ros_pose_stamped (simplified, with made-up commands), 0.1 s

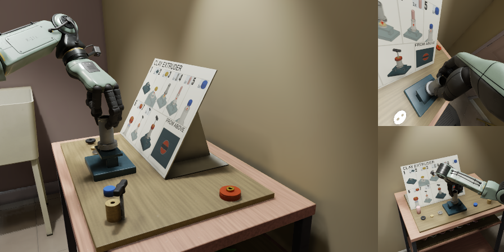R 438 408 151, 1 0 -100, 69 -72 1, 29, tips 19 34 148, 31 81 150, 8 83 150, -13 51 67. Camera 544 -419 376, 14 95 -29, 99 -15 -1
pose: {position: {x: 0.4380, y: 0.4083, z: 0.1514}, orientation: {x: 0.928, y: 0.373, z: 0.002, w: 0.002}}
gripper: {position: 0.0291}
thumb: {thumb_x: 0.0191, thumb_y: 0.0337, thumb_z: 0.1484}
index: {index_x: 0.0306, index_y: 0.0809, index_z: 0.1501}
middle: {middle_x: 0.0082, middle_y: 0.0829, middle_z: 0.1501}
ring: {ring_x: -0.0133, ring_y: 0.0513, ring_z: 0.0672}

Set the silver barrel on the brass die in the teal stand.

pose: {position: {x: 0.4369, y: 0.4095, z: 0.1523}, orientation: {x: 0.913, y: 0.408, z: -0.003, w: 0.003}}
gripper: {position: 0.0304}
thumb: {thumb_x: 0.0190, thumb_y: 0.0327, thumb_z: 0.1484}
index: {index_x: 0.0306, index_y: 0.0817, index_z: 0.1500}
middle: {middle_x: 0.0082, middle_y: 0.0837, middle_z: 0.1499}
ring: {ring_x: -0.0133, ring_y: 0.0505, ring_z: 0.0677}
